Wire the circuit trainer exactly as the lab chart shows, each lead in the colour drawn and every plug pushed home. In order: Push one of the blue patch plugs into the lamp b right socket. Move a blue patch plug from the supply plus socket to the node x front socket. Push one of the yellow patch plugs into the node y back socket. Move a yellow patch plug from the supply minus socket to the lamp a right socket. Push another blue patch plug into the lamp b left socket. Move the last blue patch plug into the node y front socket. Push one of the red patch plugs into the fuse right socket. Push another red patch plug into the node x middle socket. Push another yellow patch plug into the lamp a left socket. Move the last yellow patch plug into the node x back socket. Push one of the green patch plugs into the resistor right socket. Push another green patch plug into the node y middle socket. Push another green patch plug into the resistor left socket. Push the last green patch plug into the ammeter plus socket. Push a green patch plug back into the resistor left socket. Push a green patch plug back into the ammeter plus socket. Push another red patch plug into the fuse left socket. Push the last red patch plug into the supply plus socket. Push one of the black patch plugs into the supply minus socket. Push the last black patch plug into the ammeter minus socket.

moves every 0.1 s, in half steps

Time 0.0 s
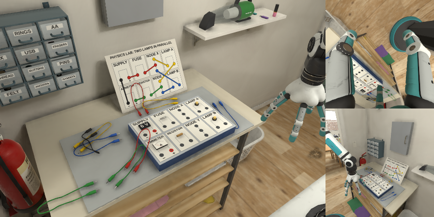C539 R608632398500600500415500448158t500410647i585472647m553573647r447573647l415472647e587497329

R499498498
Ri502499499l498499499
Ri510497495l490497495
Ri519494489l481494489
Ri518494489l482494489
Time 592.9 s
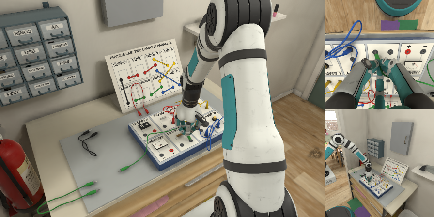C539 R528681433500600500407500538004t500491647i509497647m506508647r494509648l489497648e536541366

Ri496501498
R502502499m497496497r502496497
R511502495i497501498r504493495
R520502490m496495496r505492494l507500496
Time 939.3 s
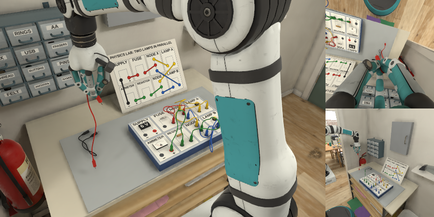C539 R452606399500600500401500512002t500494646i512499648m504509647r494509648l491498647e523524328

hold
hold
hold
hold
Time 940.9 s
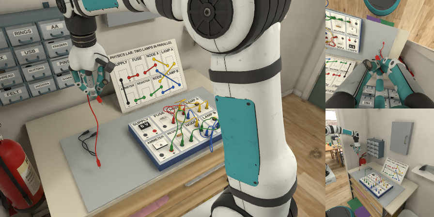C539 R452606399500600500401500512002t500494646i512499648m504509647r494509648l491498647e523524328

hold
hold
hold
hold
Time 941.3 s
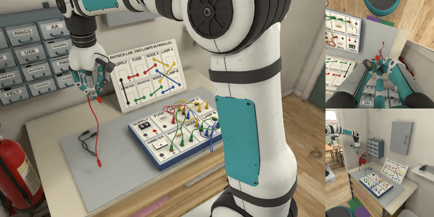C539 R452606399500600500401500512002t500494646i512499648m504509647r494509648l491498647e523524328

hold
hold
R519510503
R535524507
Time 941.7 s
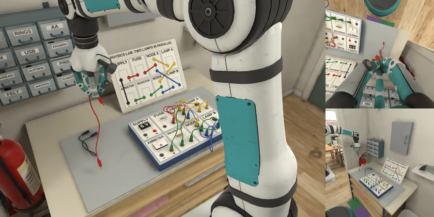C539 R454608399500600500401500512002t500494646i512499648m504509647r494509648l491498647e523524327

R547542512
R550556515
R549568526
R542570538
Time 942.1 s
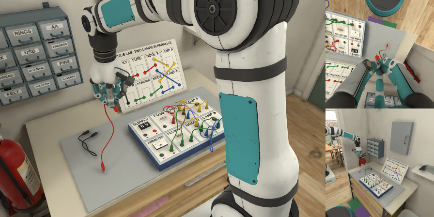C539 R463619403500600500401500513002t500494646i512499648m504509647r494509648l490499647e525524329

R543564550r505493495
R548552559r503495496
R551544565r503496497
R552542567
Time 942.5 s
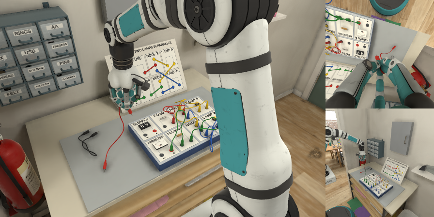C539 R473632417500600500401500512003t500494646i512499648m504509647r494510648l489498648e523527337

R552542567
R551544565
R552544562
R556544559
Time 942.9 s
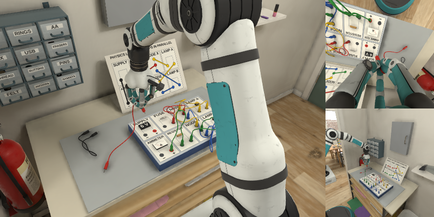C539 R484642431500600500401500512003t500494646i512499648m504509647r494510648l489498648e523532348

R556546559
R556548559
R555548557
R555550555
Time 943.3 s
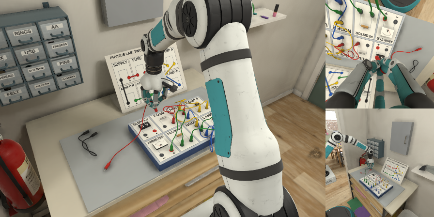C539 R495653444500600500401500512003t500494646i512499648m504509647r494510648l489498648e525538359

R553556550
R550562544
R538564531
R524564520
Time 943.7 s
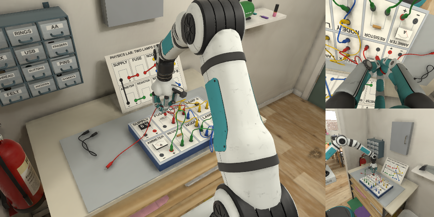C539 R504665452500600500401500512003t500494646i512499648m504509647r494510648l489498648e526547369

R512554507
R504542501
R501522498
hold
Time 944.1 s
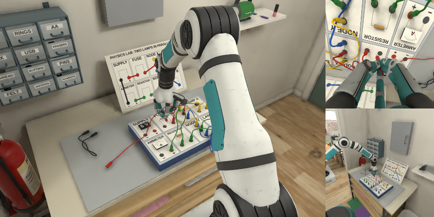C539 R505674453500600500401500512003t500494646i512499648m504509647r494510648l489498648e526551373

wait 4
R499498498
hold
hold
hold
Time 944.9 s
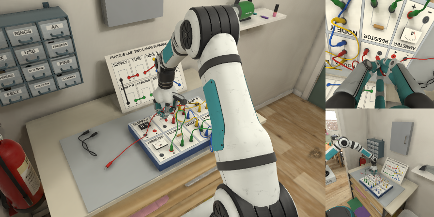C539 R505674453500600500401500512003t500494646i512499648m504509647r494510648l489498648e526551373

R498504494
R495510491
R493516489
R493518491
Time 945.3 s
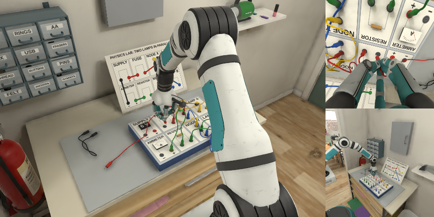C539 R504677452500600500401500512003t500494646i512499648m504509647r494510648l489498648e525552373

R496512493
R499504496
R500498500
hold
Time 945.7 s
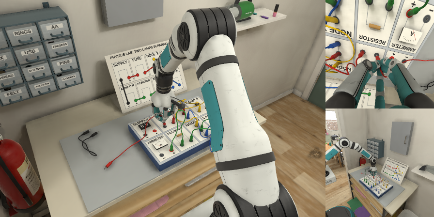C539 R503678451500600500401500512003t500494646i512499648m504509647r494510648l489498648e525552374

hold
hold
R499502498
R498504499
R498504501
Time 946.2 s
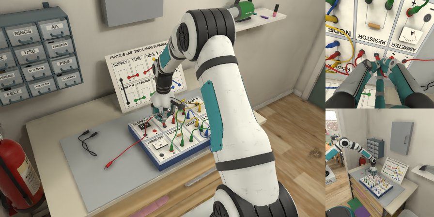C539 R503679451500600500401500512003t500494646i512499648m504509647r494510648l489498648e525553374

R500502500
R500502500
R500502500
R500502500
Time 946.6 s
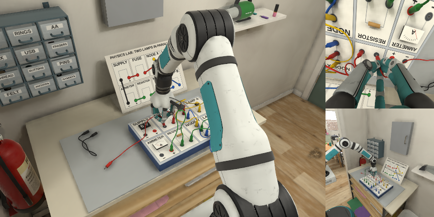C539 R502680452500600500401500512003t500494646i512499648m504509647r494510648l489498648e524553375

R500504500
hold
R502504499
R508506500
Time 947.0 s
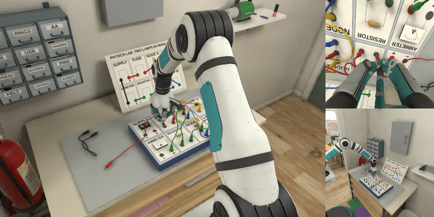C539 R502680452500600500401500512003t500494646i512499648m504509647r494510648l489498648e524554375

R513506501
R517506502m499491496r503492496
R517508502m498487495r505488493
Rm499486495r506486492
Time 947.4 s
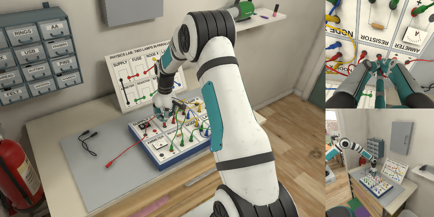C539 R505680453500600500401500513002t500494646i512498648m504508647r494509647l489498648e525554375

R506506498m500485494r506485491
Rm500483492r504491495
Rm499482490r502495497
R501504498r502496498
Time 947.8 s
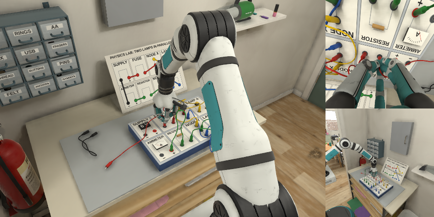C539 R505681453500600500401500513001t500493647i512497648m505506647r495509647l489497648e525554376

R501508498
R501514498r502496498
R501518498
R501518498m498499498r502495497l506500497
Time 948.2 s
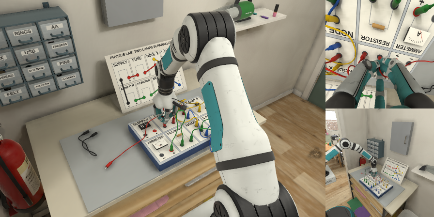C539 R505682453500600501401500513001t500493647i512497648m505506647r495509647l490498647e525555376

R501520496m497498497r504492495l509500495
R503522495m496496496r505489493l513500493
R501522498m495493494r506486491l515500491
R501522498m495489493r505486492l517500490
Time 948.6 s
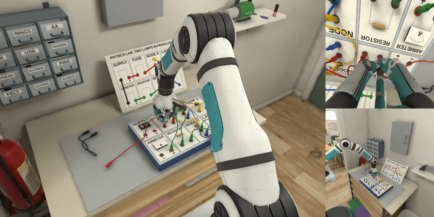C539 R505682453500600501401500513002t500493646i512498648m504509646r495509647l491498647e525555376

R500524494m495487493r505485492l518500489
R500526492
R502526491
R505520495
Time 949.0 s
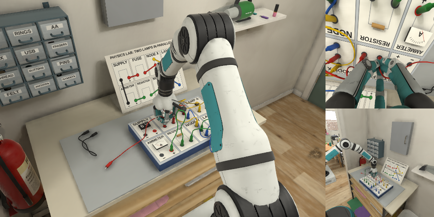C539 R505683453500600501401500513001t500492647i512497648m505507646r496507646l492497646e525556377

R505522496
R503524497m497497498r501496498l503502499
Rm495495498r501495498l502502499
R501524496i492503496m493495497r501494497
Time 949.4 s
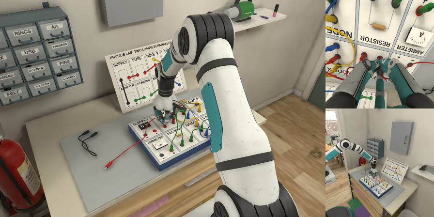C539 R505684453500600501401500513002t500492647i510497647m506507647r496507646l491498647e525556377

R501524496i489504494m492494496r502491496
R501524496i486505492m490491494r503489495l507501496
Ri485506490m490490493r504487494l509501496
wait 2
Rt500489500i508498501m505506501r496507501l492498501
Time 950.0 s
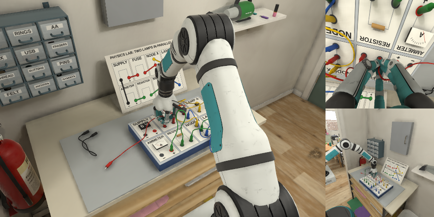C539 R505684453500600501401500513001t500491647i508498646m504507647r494506647l491497647e525556377

hold
Rt500489499r497508501
Rt500488498i508498500m505506500r497508500l492498500
Rt500491499i508497500m505506500r496507500l492498500
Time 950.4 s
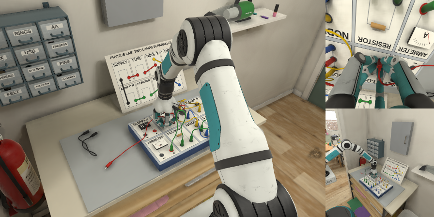C539 R505687453500600500401500513022t500477646i516495647m509514647r490515647l482494648e525558378

Rt500495501i508497500m505506500r495506500l493498500
Rt500500501m504505499r496504499l496499499
Rm503503499r498502499
hold
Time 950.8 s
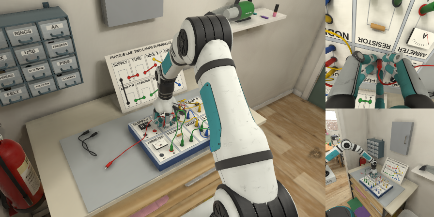C539 R505687453500600500401500513032t500475647i523493647m514519646r486519646l478493647e525557378

Rt500501500
hold
hold
R501472498
R501446498
